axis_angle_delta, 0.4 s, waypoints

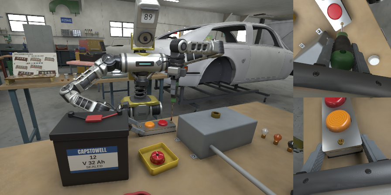R 416 -92 27, -4 84 -54, 100 5 0, 71. L 406 81 208, 0 -1 -100, -75 66 -1, 33. Base. Camera 1065 -221 426, -91 23 -34, 23 97 2

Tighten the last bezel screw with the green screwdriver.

right position: 0.0 0.0 0.0; rotation: -0.23 -0.07 0.97 0.4; gripper: 5.9
left position: -0.2 -0.1 0.0; rotation: -0.01 0.00 1.00 53.1; gripper: 0.1
base: 0.0 0.0 0.0
